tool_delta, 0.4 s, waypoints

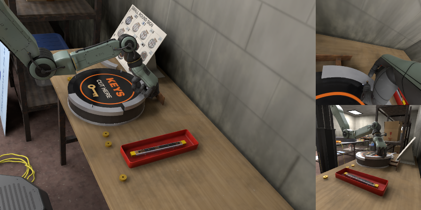R 60 811 1162, -11 99 2, 95 12 -27, 13, tips 22 33 130, 23 77 131, 8 54 77, -14 51 68. Base. Camera 908, 9 59 80, 99 -16 0

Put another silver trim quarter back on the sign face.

R501500510500501500487t500510496i502489495m500500501r500500500 B500500499
